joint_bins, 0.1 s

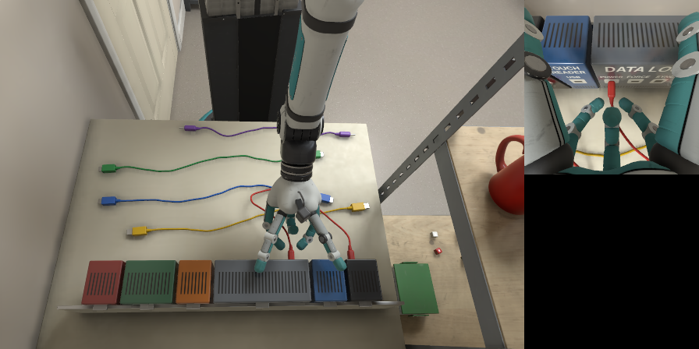R joints 2 63 115 9 -42 144, 619 -45 68, 69 -13 -72, -68 -47 -56, 95, tips 0 -125 123, 111 -36 129, 12 16 147, 13 -17 93, -19 -7 147. Torso joints 897. Base. Camera 768 -174 756, -41 13 -90, 19 98 6

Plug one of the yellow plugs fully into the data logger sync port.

129 122 135 121 127 128 153 128 128 128 128 128 128 128 128 128 128 128 128 128 128 128 128 128 128 128
